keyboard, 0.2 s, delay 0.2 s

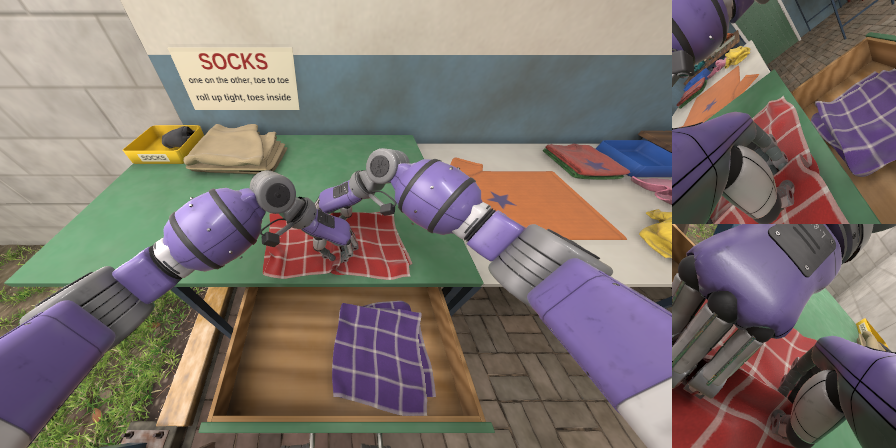R -7 449 410, -4 98 19, -100 -4 -2, 14, tips 16 38 120, 21 65 124, 4 70 124, -13 71 121. L -4 450 298, 2 100 1, -100 2 -1, 7, tips 17 -43 118, 21 -62 123, 4 -68 123, -13 -71 122. Base. Head 0 48. Camera 1283, 0 74 67, 100 0 0

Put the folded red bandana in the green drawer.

R> z18 thumb 0 1 0 index 0 -1 0 middle 0 -2 0 ring 0 -2 0 L> z25 thumb 0 -2 0 index 0 1 0 middle 0 1 0 ring 0 2 0
